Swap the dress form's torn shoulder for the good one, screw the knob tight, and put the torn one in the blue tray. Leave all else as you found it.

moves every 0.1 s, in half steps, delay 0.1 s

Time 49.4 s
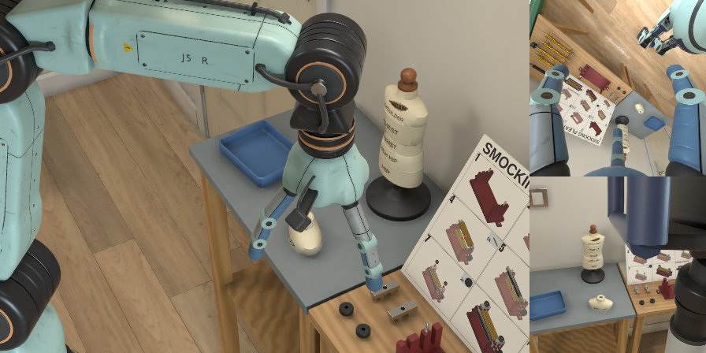C541 R513684437500600500436500577142t500418647i571541647m429541647e428623453

hold
B504499500
B516498500
B530496500
B544494500
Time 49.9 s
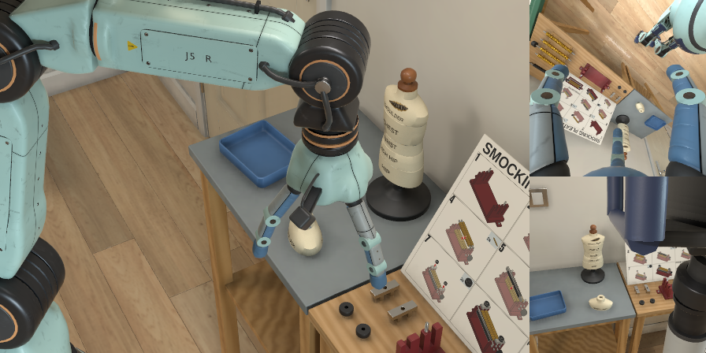C541 R516683438500600501436500577142t500418647i571541647m429541647e430623454

B552493500
B556493500
B555493500
B550493500
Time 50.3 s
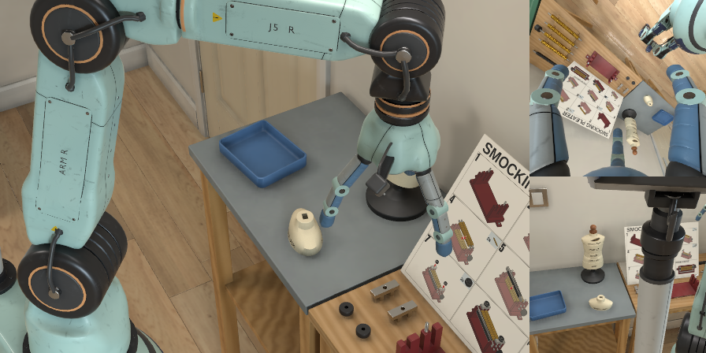C541 R537684451500600500436500577142t500418647i571541647m429541647e449623466

B541495501
B527497501
B512498500
hold
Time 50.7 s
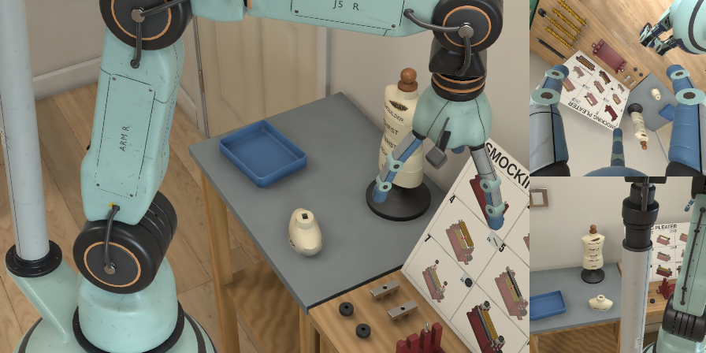C541 R552684461499600500436500577142t500418647i571541647m429541647e464623475

hold
hold
hold
hold
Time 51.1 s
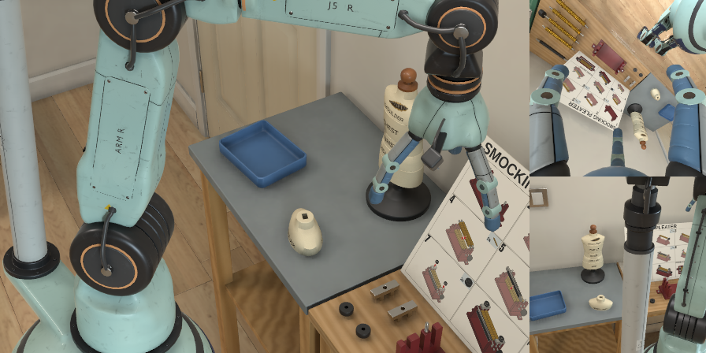C541 R550684460500600500436500577142t500418647i571541647m429541647e465623475

hold
hold
R501506526500518500500t500509500i492495500m508495500
R503512554500538500500t500512500i490494500m510494500
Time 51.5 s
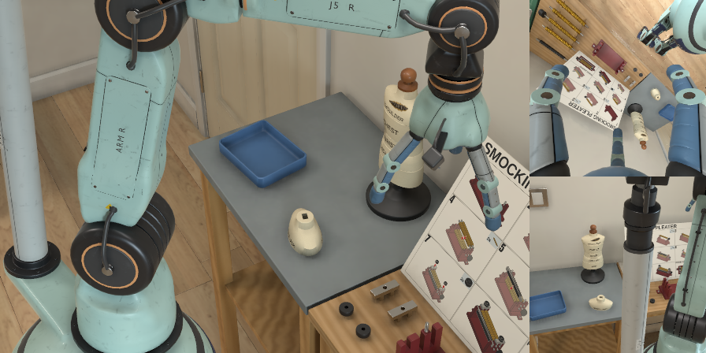C541 R550684460500600500438500578142t500419647i570541647m430541647e465623475

R504518580500554500500t500511500i491495500m509495500
R504524597501566498500t500508499i491495499m509495499
R504526607501574498500t500506500i491495500m509495500
R504524607503576500500t500505500i491495500m509495500
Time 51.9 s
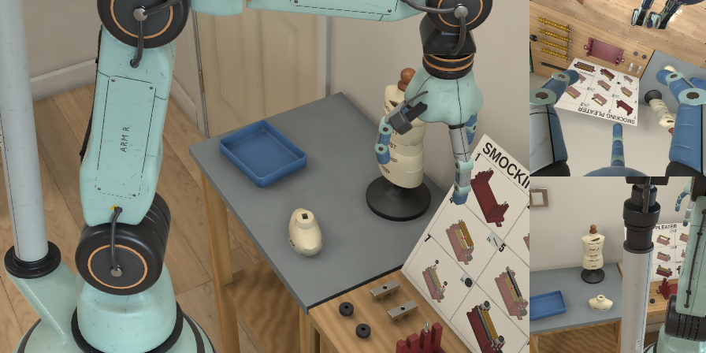C541 R551689479500600499477501597116t500433647i557533647m443533647e464623477

R505526605503574500500t500506500i490494500m510494500
R505526608502576501500t500507500i490494500m510494500
R504526610503576500500t500508500i490494500m510494500
R505526608503576500500t500508500i490494500m510494500
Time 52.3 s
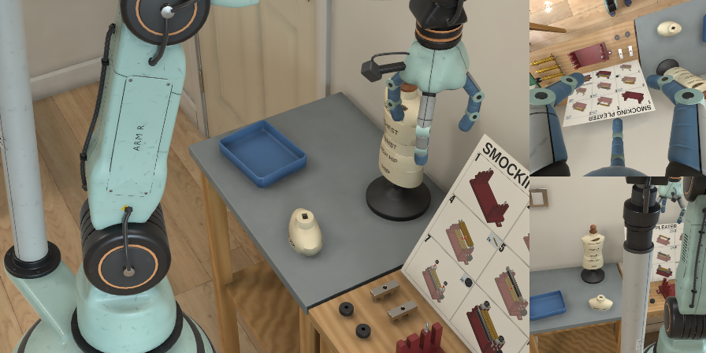C541 R552694503500600499534501594093t500441647i545526647m455526647e467624480

R504528607503576500500t500508500i490494500m510494500
R505528608503576500500t500508500i489494500m511494500
R505526608503574500500t500508500i489494500m511494500
R506526611503576500500t500511500i495497500m505497500
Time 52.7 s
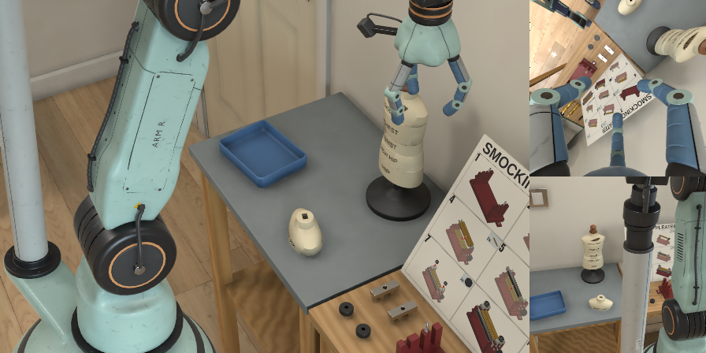C541 R553700526500600499580501560068t500451647i533519647m467519647e474627487

R505526608503576500500t500512500i495497500m505497500
R505526608503576500500t500512500
R505528608503576500500t500502500i495497499m505497499
R505528608503574500500t500509497i485492495m514492495
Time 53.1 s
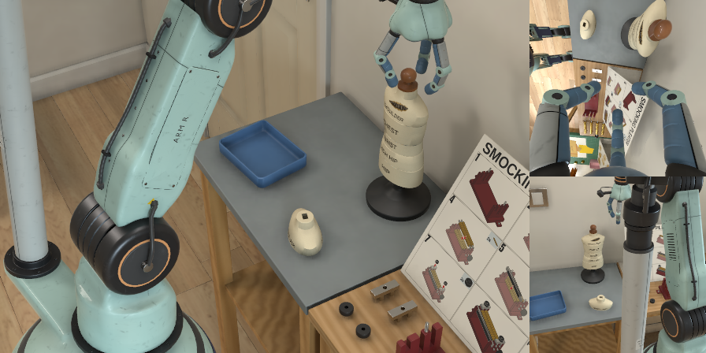C541 R554706550500600499600500507049t500465647i527515647m473516647e483633497

R507526606503574500500t500504499i496498499m504498499
R505524598503568500500t500511497i491495496m509495496
R503520574503552500500t500500501i507504502m493504502
R502514551501536498500i507504502
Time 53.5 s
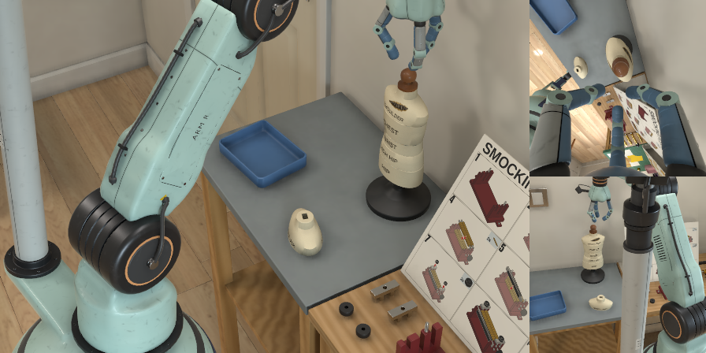C541 R555711572500600500589500455030t500473645i518510644m482510644e491644511

R502506524501518498500
Rt500499501
R500500500502502501500
hold
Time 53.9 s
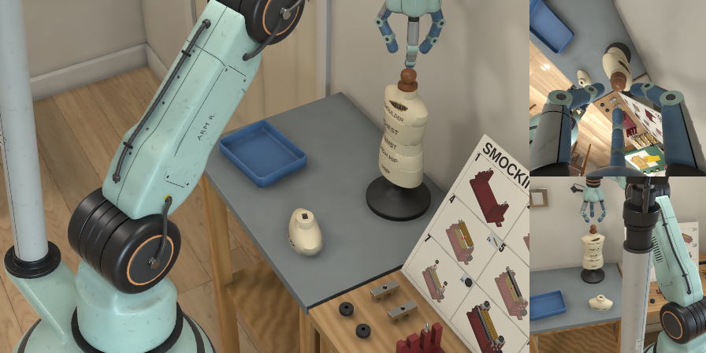C541 R555712577500600500583500445044t500470646i525515646m474515646e493648516

hold
R503514500500508500500t500504500i497498500m503498500
R504528498500518500500t500504499i495497499m505497499
R501538498500520500500t500503500i498498500m503499500
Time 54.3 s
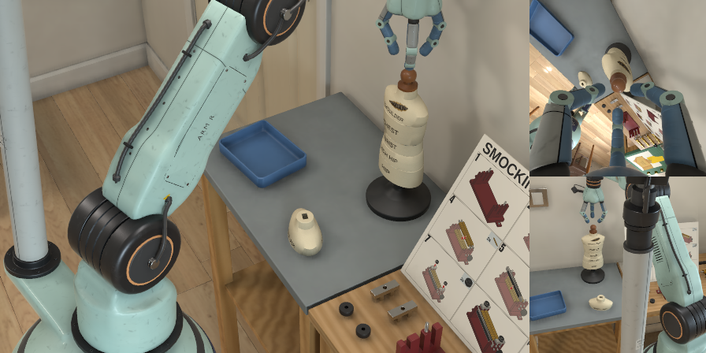C541 R555715577500600500580500440040t500472647i524514646m476514646e493649516

R501540498501520498500t500505498i494497498m506497498
R500538500500518500500t500499501i501501501m499501501
R500530500500512500500t500504499i495497499m505497499
R500518500t500498501i502501501m498501501
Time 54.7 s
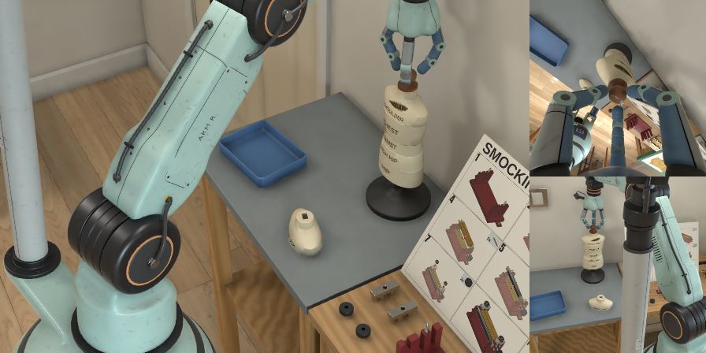C541 R555723577500600500571500430033t500475646i521512646m479512646e494649516

R500506500t500504501i497498501m503498501
R500502500500502500500t500509501
Rt500505500i496498500m503498500
Rt500501500i495497500m504497500
